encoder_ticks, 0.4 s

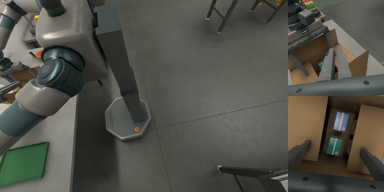R joints 88 38 -107 101 -89 64 -39, 597 -164 137, -2 17 -99, 98 19 1, 128. L joints 74 31 -89 91 -42 52 -80, 549 -61 259, -33 -84 -44, -92 39 -5, 8. Torso joints 807. Base. Camera -153 550 840, -7 -48 -88, -97 24 -5
3052,2479,825,3193,1034,2777,1600,128,2895,2400,1039,3087,1574,2642,1133,8,807,0,0,2048

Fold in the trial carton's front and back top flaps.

3049,2478,825,3189,1037,2777,1597,128,2697,2427,1186,3012,1736,2699,951,9,807,0,0,2048
